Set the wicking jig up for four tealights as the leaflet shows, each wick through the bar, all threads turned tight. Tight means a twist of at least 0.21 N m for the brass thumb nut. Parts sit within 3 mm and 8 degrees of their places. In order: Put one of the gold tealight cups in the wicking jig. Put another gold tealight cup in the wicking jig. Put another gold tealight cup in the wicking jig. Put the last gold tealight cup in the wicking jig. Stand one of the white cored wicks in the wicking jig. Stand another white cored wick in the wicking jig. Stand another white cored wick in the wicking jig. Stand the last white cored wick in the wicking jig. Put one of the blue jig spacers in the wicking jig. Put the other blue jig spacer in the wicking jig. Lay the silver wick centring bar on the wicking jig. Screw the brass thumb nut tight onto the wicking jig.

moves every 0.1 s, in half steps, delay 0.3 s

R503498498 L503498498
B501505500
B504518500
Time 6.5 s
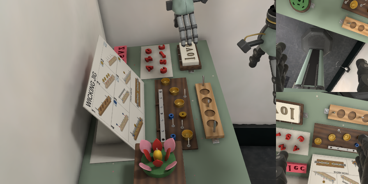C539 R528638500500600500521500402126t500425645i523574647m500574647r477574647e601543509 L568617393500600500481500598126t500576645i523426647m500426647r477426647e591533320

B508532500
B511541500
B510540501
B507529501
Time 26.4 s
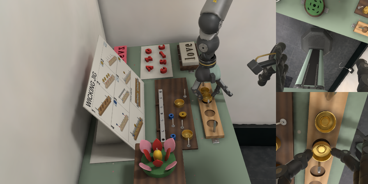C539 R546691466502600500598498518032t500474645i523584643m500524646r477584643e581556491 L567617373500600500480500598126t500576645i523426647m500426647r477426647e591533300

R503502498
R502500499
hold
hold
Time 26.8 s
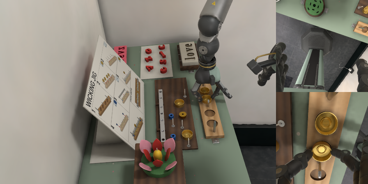C539 R546693466501600500599499517032t500474645i523584643m500524646r477584643e580558491 L568617373500600500480500598126t500576645i523426647m500426647r477426647e591533300

hold
R502500499t500505499i500503499m500493499r500503499
R502502499t500501500i500501500m500499500r500501500
Rt500499500m500501500
Ri500498501r500498501
Rt500498500i500499500m500500499r500499500
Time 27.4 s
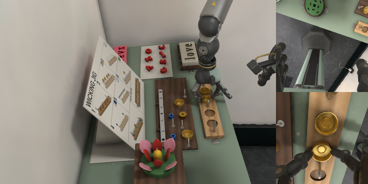C539 R546693466501600500599499517033t500474645i523584643m500524646r477584643e580558491 L567617373500600500480500598126t500576645i523426647m500426647r477426647e591533300

Rt500497500i500501500m500500499r500501500
R504500500t500493501i500504498m500504500r500504498
R503498501t500495501m500501500
R500490500500504500500t500491501i500506497m500504500r500506497
R497480499500508500500t500492500i500508494r500508494
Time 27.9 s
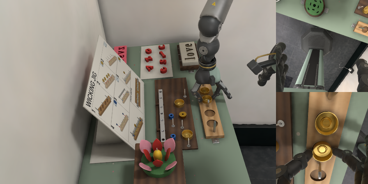C539 R546693466501600500599499517036t500473644i523584643m500527646r477584643e580559492 L568617373500600500480500598126t500576645i523426647m500426647r477426647e591533300

R490464499500518500500t500496500i500509493r500509493e508478489
R480456497502530499500t500499500i500507495r500507495
R469464499502536499500t500502500i500507495r500507495
R462478498500536500500i500511491r500511491
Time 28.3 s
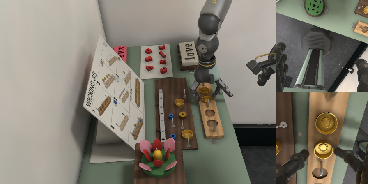C539 R546690466501600499599499513047t500466645i523590639m500530646r477590639e581557492 L567617373500600500480500598126t500576645i523426647m500426647r477426647e591533300

R461490499500536500500i500507494r500508494
R461496499500536500500r500504496
R461498499500536500500i500503498r500503498
R461498496500536500500
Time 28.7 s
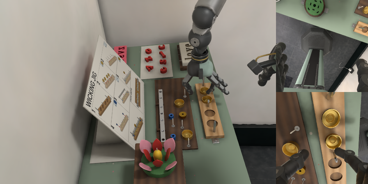C539 R538684466501600499599499486047t500466645i523599633m500531646r477599633e582554490 L568617373500600500480500598126t500576645i523426647m500426647r477426647e591533300

R461496496500536500500
R462496498500536500500
R462498498500536500500i500501499
R465498499500536500500
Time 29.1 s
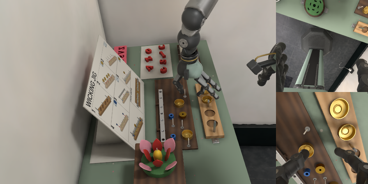C539 R529684466502600499592498460047t500467645i523602630m500531646r477602630e577557489 L567617373500600500480500598126t500576645i523426647m500426647r477426647e591533300

R474498499500530500500
R486498499500524500500
R495498498501516502500
hold
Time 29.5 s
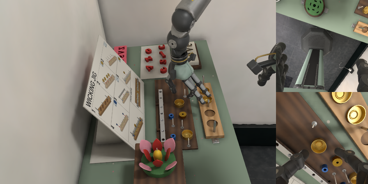C539 R521684466502600499578498437047t500467645i523601630m500531646r477602629e573560487 L567617373500600500480500598126t500576645i523426647m500426647r477426647e591533300

hold
hold
R503514498500498500500
R503530496
